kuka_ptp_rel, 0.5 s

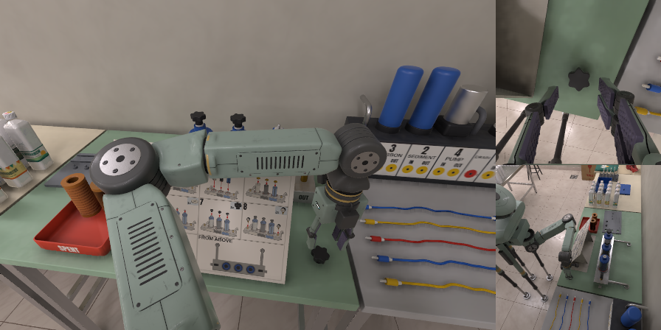R joints -36 103 77 125 72 93 -99, 556 -183 88, 0 0 -100, 13 -99 0, 56. Torso joints 601. Base. Camera 243 -1 544, 79 -1 -61, -1 -100 0

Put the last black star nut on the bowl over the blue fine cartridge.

PTP_REL {A1 0.08, A2 -1.22, A3 2.93, A4 1.01, A5 2.67, A6 -1.80, A7 -0.40}
